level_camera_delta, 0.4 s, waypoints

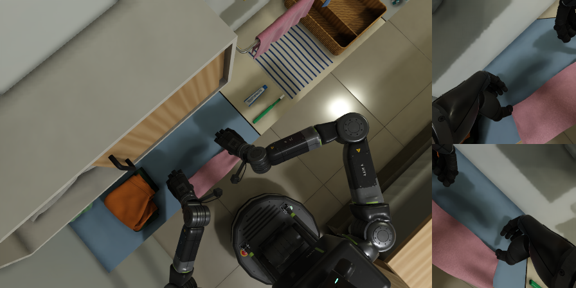R 36 1122 133, -11 99 9, -76 -14 63, 33, tips 14 23 124, 21 71 125, 4 71 125, -13 72 122, -28 74 110. L -123 1123 -6, -8 99 11, 57 14 -81, 34, tips 15 -22 124, 21 -71 126, 4 -71 126, -13 -72 122, -27 -74 110. Base. Camera 1179, 0 99 12, 100 0 0

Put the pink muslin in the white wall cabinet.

R514494474512494516504t501498500i500502500m500502500r500502500l500501500 L532494489517506511502t500502500i500498500m500498500r500498500l500498500 B500500500
